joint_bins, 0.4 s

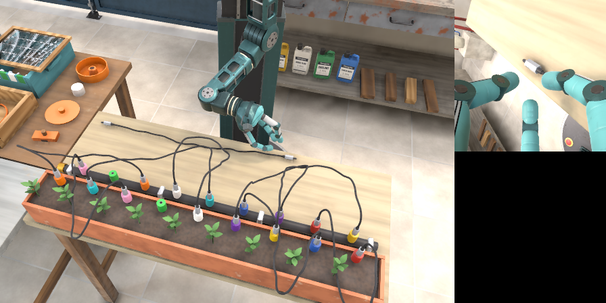R joints 42 -12 85 84 -107 72, 319 66 63, 31 69 -65, -27 -59 -76, 28, tips 0 -22 153, 20 11 152, -19 11 152. Torso joints 776. Base. Camera 1106 -78 982, -63 0 -78, 0 100 0

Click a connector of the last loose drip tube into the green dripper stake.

92 138 89 134 159 101 49 128 128 128 128 128 128 128 128 128 128 128 128 128
